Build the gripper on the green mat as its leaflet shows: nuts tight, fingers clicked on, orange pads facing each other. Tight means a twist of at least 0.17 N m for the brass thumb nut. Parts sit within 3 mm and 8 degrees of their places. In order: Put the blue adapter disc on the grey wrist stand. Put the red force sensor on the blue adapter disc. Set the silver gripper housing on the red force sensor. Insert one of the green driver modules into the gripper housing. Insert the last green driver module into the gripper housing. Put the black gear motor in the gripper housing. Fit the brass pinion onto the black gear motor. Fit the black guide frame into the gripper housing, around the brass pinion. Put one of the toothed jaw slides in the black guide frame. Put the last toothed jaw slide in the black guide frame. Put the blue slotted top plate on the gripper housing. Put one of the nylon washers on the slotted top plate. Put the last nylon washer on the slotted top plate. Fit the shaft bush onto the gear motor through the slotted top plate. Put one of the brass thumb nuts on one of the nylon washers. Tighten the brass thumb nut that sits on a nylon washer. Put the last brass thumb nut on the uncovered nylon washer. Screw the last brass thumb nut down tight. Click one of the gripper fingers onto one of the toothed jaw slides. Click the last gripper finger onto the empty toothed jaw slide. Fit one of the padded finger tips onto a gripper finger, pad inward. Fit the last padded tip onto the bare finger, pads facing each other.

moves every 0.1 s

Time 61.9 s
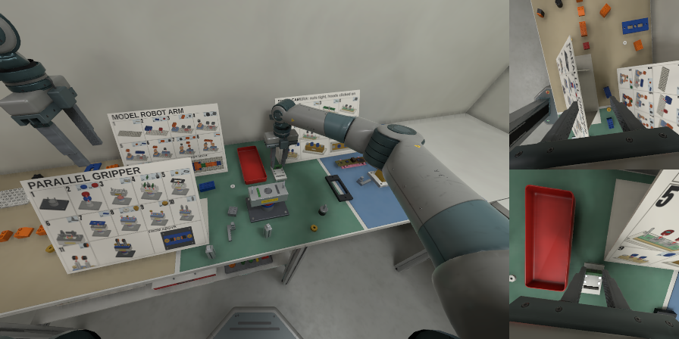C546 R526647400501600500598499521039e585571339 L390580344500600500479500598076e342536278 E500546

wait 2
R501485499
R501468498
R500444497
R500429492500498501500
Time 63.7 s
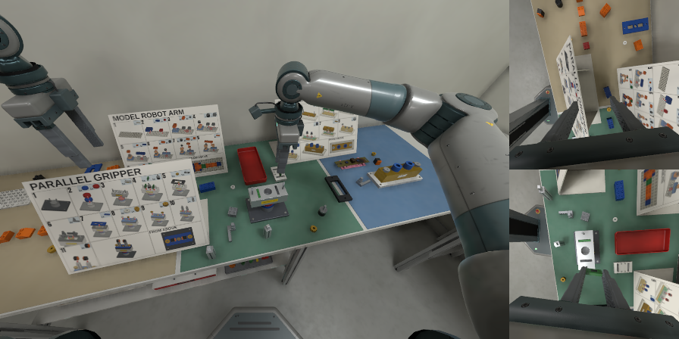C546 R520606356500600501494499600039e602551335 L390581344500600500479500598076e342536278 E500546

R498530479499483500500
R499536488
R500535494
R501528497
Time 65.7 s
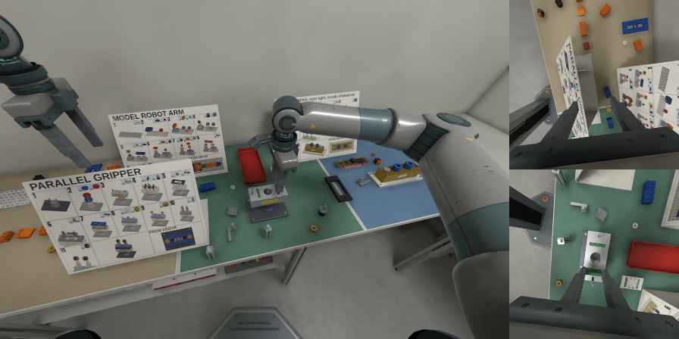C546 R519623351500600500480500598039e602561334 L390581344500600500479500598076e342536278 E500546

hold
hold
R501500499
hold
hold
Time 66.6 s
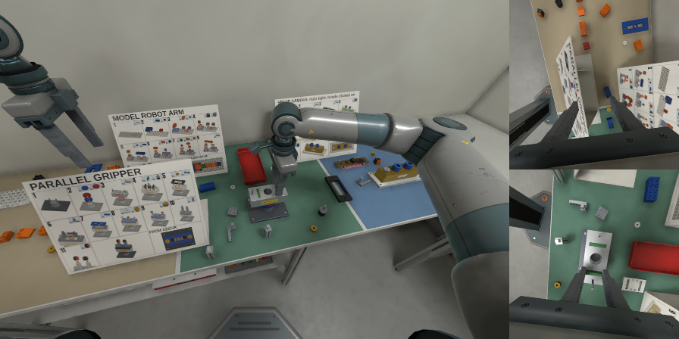C546 R519627351500600500480500598039e602564334 L390581344500600500479500598076e342536278 E500546

hold
R501505498
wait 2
R501502499500499500519
hold
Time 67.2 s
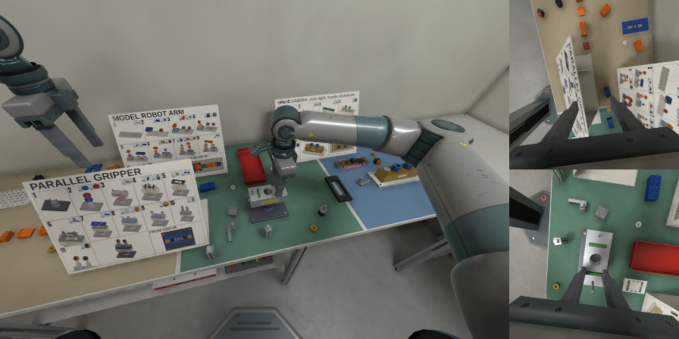C546 R519629351500600500480500598039e602565334 L390581345500600500479500598076e342536278 E500546

hold
R501502498500500500500
hold
hold
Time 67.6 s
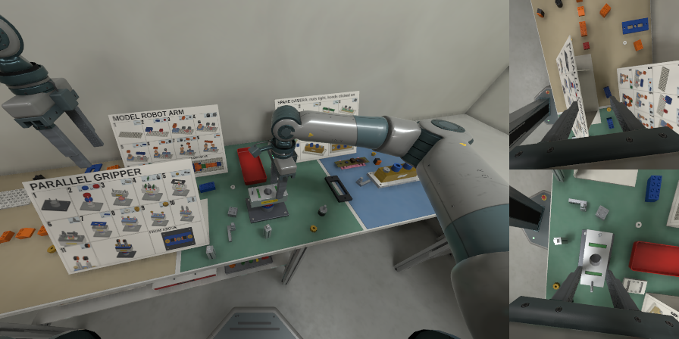C546 R519629351500600500479500598058e602565334 L390581345500600500479500598076e342536278 E500546

hold
hold
R501485499
R504469498501500500468
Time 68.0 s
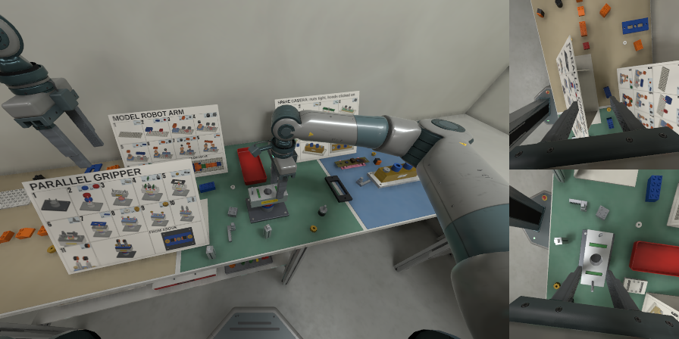C546 R519627351500600500479500598058e602565334 L390581345500600500479500598076e342536278 E500546

R517453496501504500500
R534451493500508500500
R556471489500513500500
R572498486500517500500
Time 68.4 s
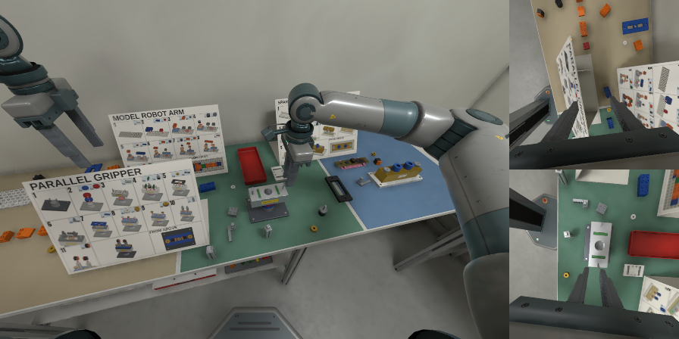C546 R530614349500600501488499599026e610557331 L391581344500600500479500598076e342536278 E500546

R579523484500519500500
R578535484499519500500
R569536486499516500500e555517452
R558533487499514500500e545511457
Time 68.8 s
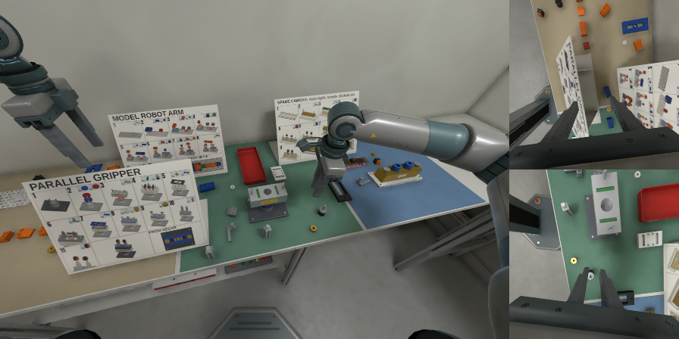C546 R553625345499600500508500600026e631562316 L390581345500600500479500598076e342536278 E500546

R544525490500511499500e534507466
R533518492500508499500
R520511495
hold
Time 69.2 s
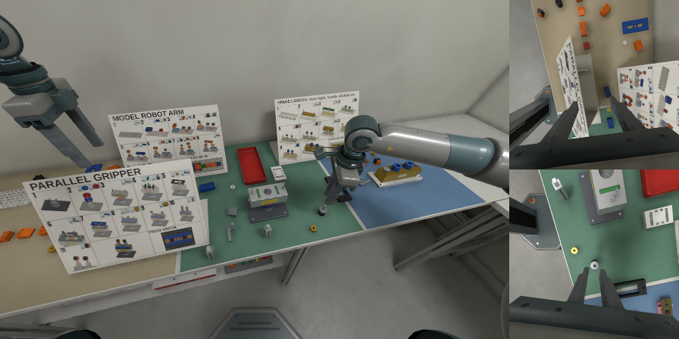C546 R564631343500600500517500599026e640564306 L390581345500600500479500598076e342536278 E500546

R504502499500501500500
R502500499
hold
hold
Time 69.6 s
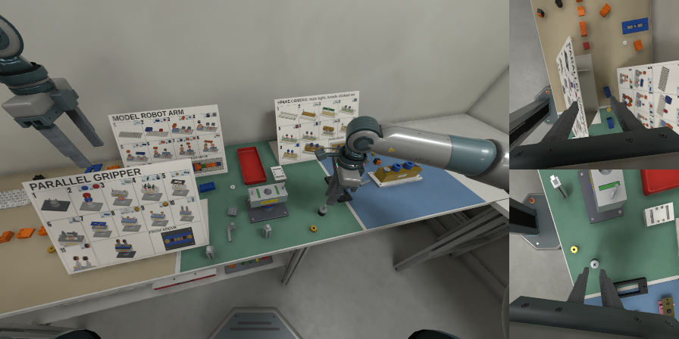C546 R564631343500600500517500598026e641564305 L390581345500600500479500598076e342536278 E500546

hold
R500512500
R500524501
R500535500
R500538500
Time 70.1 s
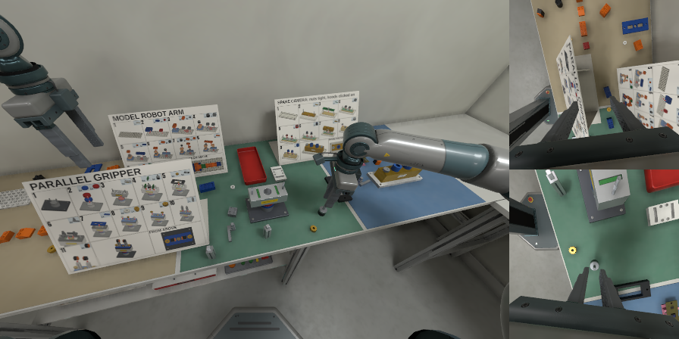C546 R564637343500600500517500598026e640567305 L390581345500600500479500598076e342536278 E500546

R500533499
R500525499501500500500
R500515499
R501508499
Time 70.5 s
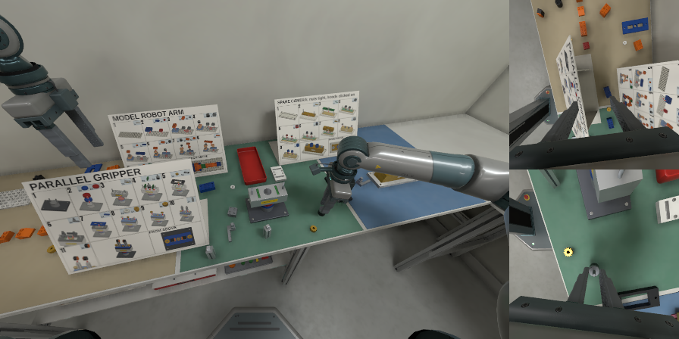C546 R564646343500600500517500598026e640572305 L390581345500600500479500598076e342536278 E500546

hold
hold
hold
R500499499500500500474
